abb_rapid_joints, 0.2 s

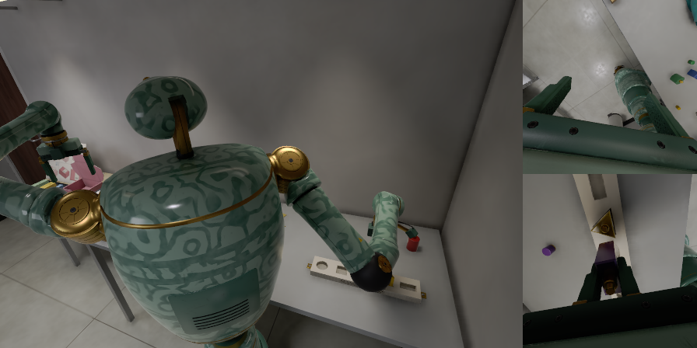R joints -52 15 64 114 90 -112 124, 5 -563 162, 3 1 -100, -76 65 -2, 24. L joints 130 63 -112 95 151 -125 74, 430 390 504, 0 0 -100, 0 -100 0, 110. Torso joints 479. Base. Camera -544 -15 899, 84 -23 -49, -31 -95 -8
T_ROB_R: MoveAbsJ [-51.5,15.5,64.2,114.1,90.4,-111.8,124.1], vmax, fine, tool0;
T_ROB_R: g_MoveTo 23.6;
T_ROB_L: MoveAbsJ [129.6,62.9,-112.1,94.6,151.4,-125.1,74.0], vmax, fine, tool0;
T_ROB_L: g_MoveTo 110.0;
Set_torso [478.7];
Set_base [0.0,0.0,0.0];

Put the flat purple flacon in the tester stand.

T_ROB_R: MoveAbsJ [-51.6,15.5,64.2,114.3,90.5,-111.9,124.3], vmax, fine, tool0;
T_ROB_R: g_MoveTo 1.2;
T_ROB_L: MoveAbsJ [129.5,62.9,-112.1,94.3,151.3,-125.1,73.8], vmax, fine, tool0;
Set_base [-25.6,-28.2,-0.1];
